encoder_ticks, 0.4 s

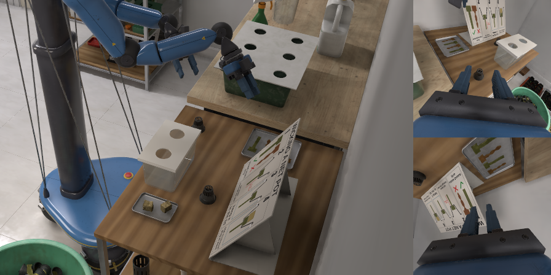R joints -24 24 85 -36 -79 50, 670 -87 245, 64 -34 -69, 47 88 0, 21. L joints -10 -26 118 49 -46 123, 407 32 186, 61 -66 -44, -74 -67 0, 48. Torso joints 845. Base. Camera 863 -1458 1249, -18 73 -66, 95 29 6
1770,2318,3018,1644,1150,2612,21,1929,1755,3395,2608,1527,3443,48,845,0,0,2048

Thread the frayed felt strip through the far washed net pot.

1770,2320,3021,1644,1145,2609,21,1929,1755,3402,2603,1522,3450,48,834,0,0,2048
